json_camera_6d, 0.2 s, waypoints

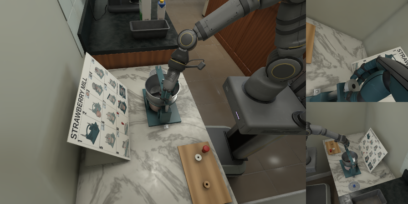R 63 -21 594, -2 59 81, -58 65 -49, 20, tips 13 23 104, 20 56 105, 5 55 105. Base. Camera 666, 3 -60 -80
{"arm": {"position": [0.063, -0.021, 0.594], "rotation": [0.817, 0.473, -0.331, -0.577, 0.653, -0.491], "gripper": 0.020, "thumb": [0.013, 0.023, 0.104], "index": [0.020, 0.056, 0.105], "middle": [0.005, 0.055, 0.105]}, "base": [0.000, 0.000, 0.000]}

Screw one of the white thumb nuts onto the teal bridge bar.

{"arm": {"position": [0.063, -0.021, 0.596], "rotation": [0.816, 0.473, -0.331, -0.577, 0.652, -0.491], "gripper": 0.005, "thumb": [0.014, 0.034, 0.101], "index": [0.019, 0.050, 0.103], "middle": [0.005, 0.049, 0.103]}, "base": [0.000, 0.000, 0.000]}
